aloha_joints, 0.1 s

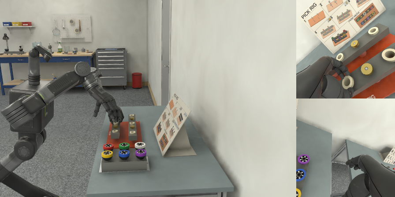R joints 134 71 -96 101 -103 96 -128, 474 -432 321, 0 0 -100, 88 -47 0, 96, tips 15 -12 123, 21 106 124, 4 106 125, -13 107 122, -28 104 102. L joints 110 40 -109 121 56 -72 89, 482 120 91, 0 1 -100, -100 0 0, 27, tips 15 -25 124, 24 -67 125, 6 -67 125, -10 -43 56, -22 -41 51. Torso joints 225. Base. Camera 579 -1568 706, 7 96 -26, 100 -7 -1
[1.913, 0.700, -1.897, 2.107, 0.970, -1.263, 1.554, 0.28, 0.015, -0.025, 0.124, 0.024, -0.067, 0.125, 0.006, -0.067, 0.125, -0.010, -0.043, 0.056, -0.022, -0.041, 0.051, 2.343, 1.241, -1.684, 1.758, -1.799, 1.672, -2.229, 1.00, 0.015, -0.012, 0.123, 0.021, 0.106, 0.124, 0.004, 0.106, 0.125, -0.013, 0.107, 0.122, -0.028, 0.104, 0.102, 0.225, 0.000, 0.000, 0.000]

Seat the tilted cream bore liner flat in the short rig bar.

[1.907, 0.698, -1.899, 2.106, 0.962, -1.262, 1.557, 0.12, 0.016, -0.040, 0.121, 0.023, -0.060, 0.123, 0.006, -0.059, 0.122, -0.010, -0.043, 0.056, -0.021, -0.041, 0.051, 2.343, 1.241, -1.684, 1.757, -1.799, 1.671, -2.229, 1.00, 0.015, -0.012, 0.123, 0.021, 0.106, 0.124, 0.004, 0.106, 0.125, -0.013, 0.107, 0.122, -0.028, 0.104, 0.102, 0.225, 0.000, 0.000, 0.000]
